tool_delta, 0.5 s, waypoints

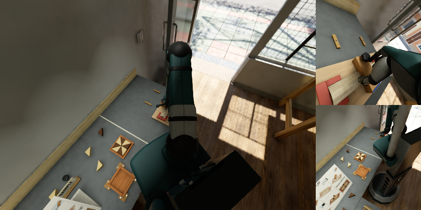R 65 875 559, 0 100 0, -1 0 100, 39, tips 15 12 124, 13 90 125, 6 44 74. Base. Head -31 58. Camera 958, 0 85 53, 100 0 0

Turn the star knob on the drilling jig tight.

R537510501500500491494t500500500i503489501m500500499 B500500501
